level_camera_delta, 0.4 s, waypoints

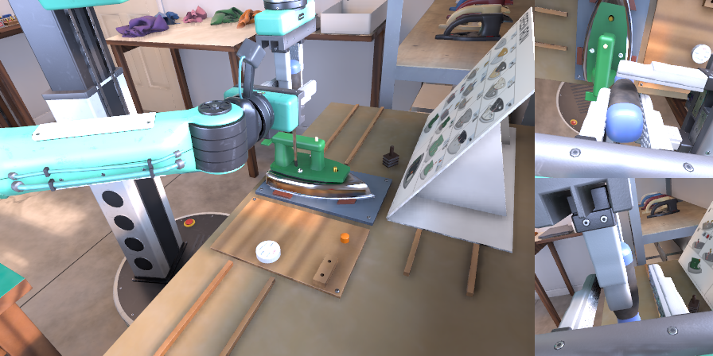R 19 224 565, 50 7 87, 87 1 -50, 52. L 15 222 568, -1 100 -1, -50 -1 -86, 29. Base. Camera 1254, -6 58 81, 99 11 0

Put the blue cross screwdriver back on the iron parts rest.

R500500500500500500469 L501500500500500500489
